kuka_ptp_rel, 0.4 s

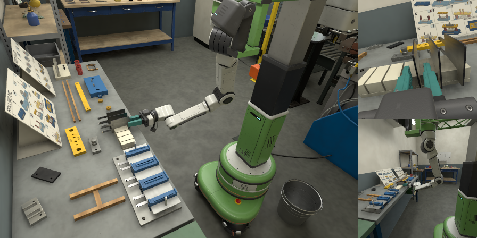R joints -25 -29 36 89 -14 28 30, 694 -231 50, 100 -1 0, -1 -100 0, 24. Torso joints 584. Base. Camera 976 741 841, -41 -68 -61, -87 48 5

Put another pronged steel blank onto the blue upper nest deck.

PTP_REL {A1 -0.32, A2 0.17, A3 0.27, A4 -0.21, A5 0.01, A6 0.04, A7 0.02}
GRIP(0.0)
